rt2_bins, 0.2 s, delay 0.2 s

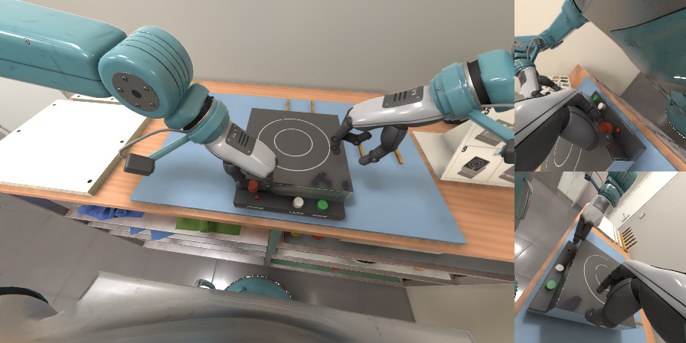R 405 -141 141, 5 -2 -100, 38 93 0, 21, tips 15 22 124, 15 72 125, 6 43 75. L 336 39 105, 11 -1 -99, 10 99 0, 7, tips 15 -32 124, 15 -62 125, 7 -45 62. Base. Camera 168 9 391, 57 8 -82, 13 -99 0

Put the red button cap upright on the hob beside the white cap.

0 128 128 128 128 128 128 199 128 128 128 128 128 128 128 128 128 128 128 124 128 128 128 255 128 128 128 128 128 128 128 128 128 128 128 128
